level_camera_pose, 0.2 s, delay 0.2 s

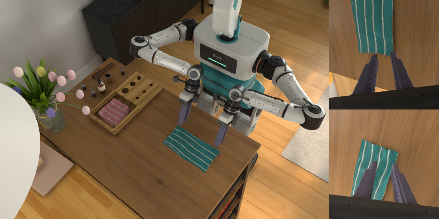R -34 1334 930, -29 88 -38, 47 48 74, 31. L 127 1333 799, -30 88 -38, 49 48 73, 28. Base. Camera 2344, -7 80 60, 100 9 0
R491834483471588462547548574031 L532833450470588462549548573028 B500500500

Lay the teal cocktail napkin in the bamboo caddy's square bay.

R494830475484593466515536592042 L535829442477592469528537589034
